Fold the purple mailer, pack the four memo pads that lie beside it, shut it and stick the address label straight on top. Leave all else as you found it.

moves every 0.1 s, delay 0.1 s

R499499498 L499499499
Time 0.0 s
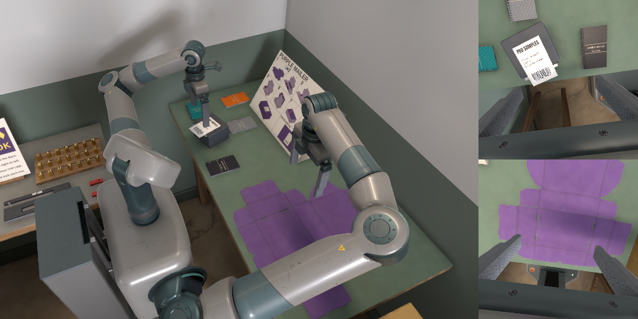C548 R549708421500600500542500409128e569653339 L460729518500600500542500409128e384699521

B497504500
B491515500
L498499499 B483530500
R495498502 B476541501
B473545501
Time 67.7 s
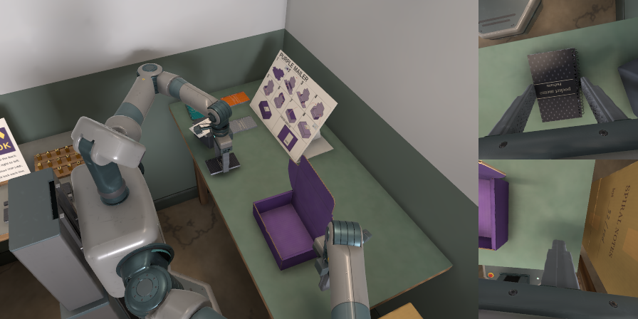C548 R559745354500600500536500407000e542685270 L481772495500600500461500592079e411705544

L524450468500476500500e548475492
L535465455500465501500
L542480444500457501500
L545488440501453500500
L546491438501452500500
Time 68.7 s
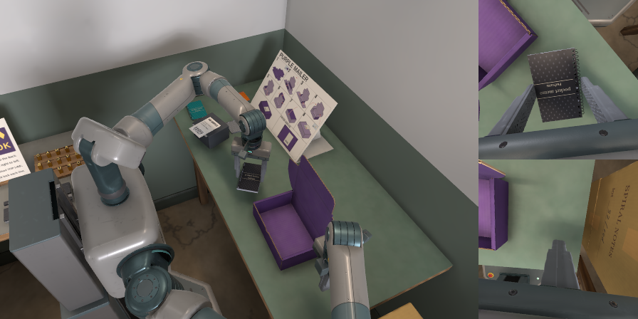C548 R559745353500600500536500407000e542685270 L513754456499600500400499508079e464692525

L544495436500459499500
L542496434500466499500
L539498432500476499500
L535499430500486499500e549497439
L531500433500493499500e543497440
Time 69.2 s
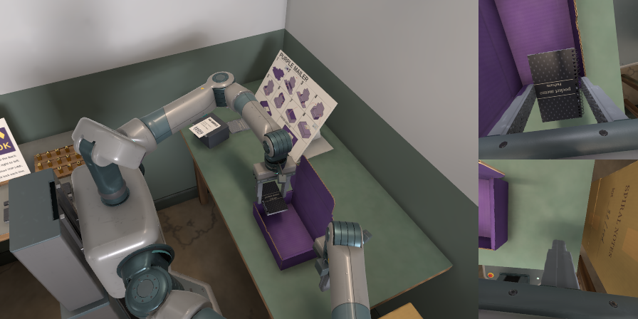C548 R559745353500600500536500407000e542685270 L528753433499600500405499467079e483690508

L527500439e536497444
L518500457
hold
L503499491
hold
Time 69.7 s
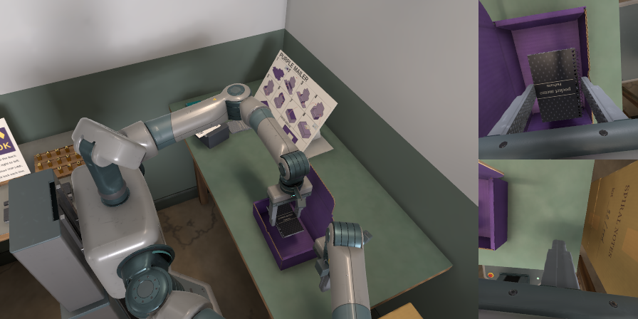C548 R559745353500600500536500407000e542685270 L537753414499600501407499464079e496689489

hold
hold
L500517501
L501535502
L501553502
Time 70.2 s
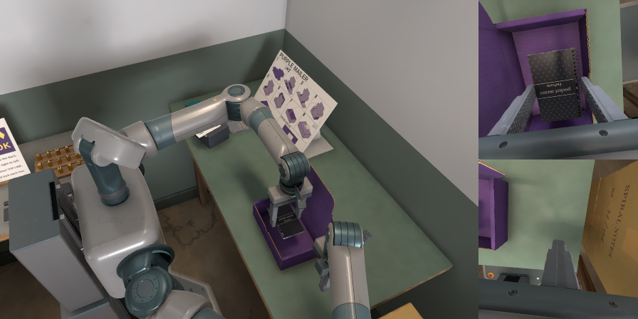C548 R559745353500600500536500407000e542685270 L538755414499600500407500464079e497689488

L500560502
L499552501
L498540500
L499523500
L498512500500500500513
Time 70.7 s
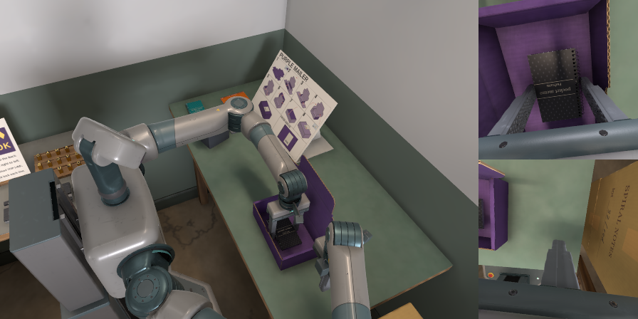C548 R559745353500600500536500407000e542685270 L538775415499600500407499464079e497702489

hold
hold
hold
L499496500
L498482500e500488501
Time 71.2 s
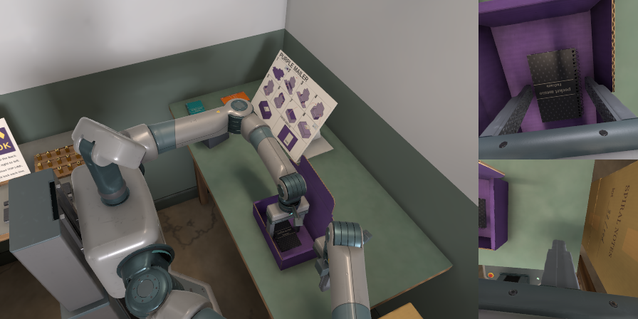C548 R559745353500600500536500407000e542685270 L538777415499600500407499464092e497704488

L498464500e501477502
L497445500e499464502
L495436503500502500500
L486445518500507500500
L477460536500513500500
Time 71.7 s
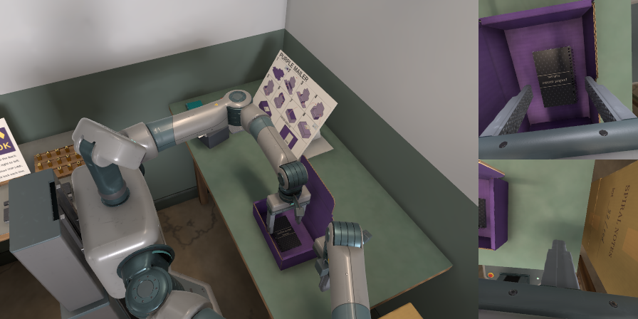C548 R559745353500600500536500407000e542685270 L537761415499600500407500465092e497695489

L468479553500517500500
L464490562499520500503
L461496565499521500500
L461498566500522501500e451504557
L460499566500522501500e448503553
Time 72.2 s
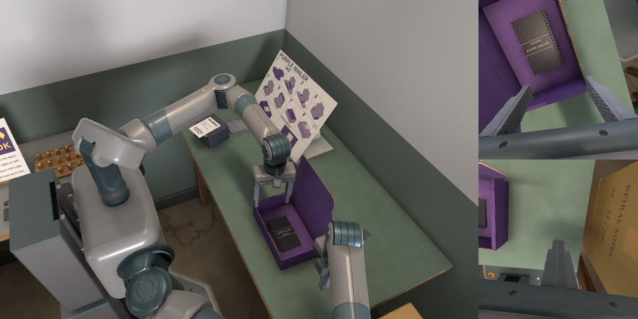C548 R559745353500600500536500407000e542685271 L525754435500600499401500487095e485691506

L461499567501523501500e444503552
L464500568500523501500e441503548
Re501498501 L469499570500523500503e438505545
L475500572500522500500
L480499574500522500500
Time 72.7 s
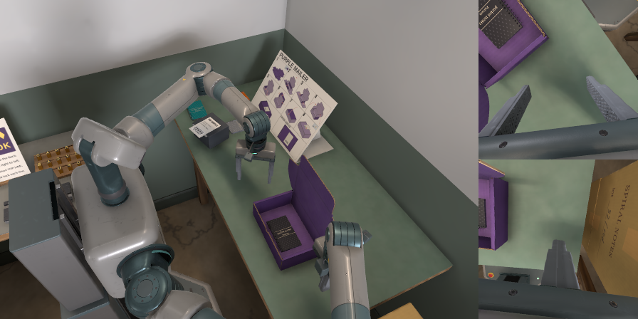C548 R559745353500600500536500407000e542685270 L512754460500600499402500518098e462692526

L485500575501522501500
L489499576501522501500
L492499576501522500500
L493500576500522500503
L493500576500523500500e457501514
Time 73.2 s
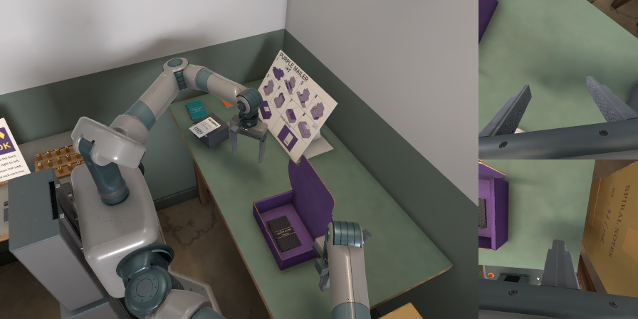C548 R559745353500600500536500407000e542684270 L507754489499600499411500545098e440695538

L493500577500523500500
L494499577501523499500
L494499576501522499500
L494499576501522499500
L493499576501522500503
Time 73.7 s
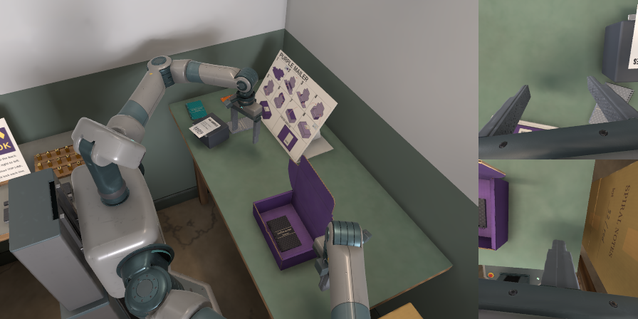C548 R559745354500600500536500407000e542685270 L504754521500600499430500572101e422696542

L493500576501522500500e484501503
L493501575501522500500e489500502
Re501497502 L494506573501522500500e494500501
L495514568501520499500
L496529551501515499500
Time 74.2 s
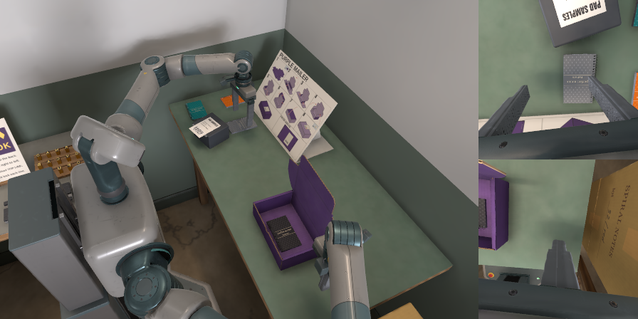C548 R559745354500600500536500407000e542684270 L502755547499600499451500587104e417696543

L497539531
L498534513501505500500
L499521504
hold
hold
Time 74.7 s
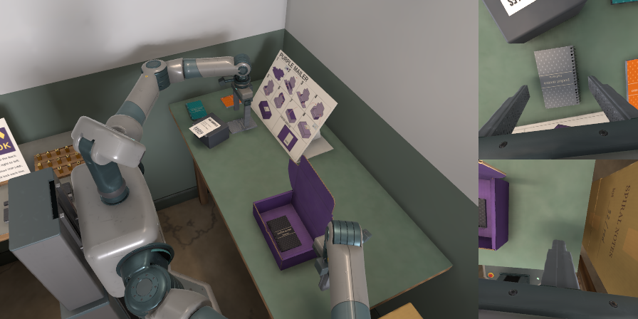C548 R559745354500600500536500407000e542684270 L501766558499600499461500592104e417700543

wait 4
L500499499
L500499498
hold
hold
hold
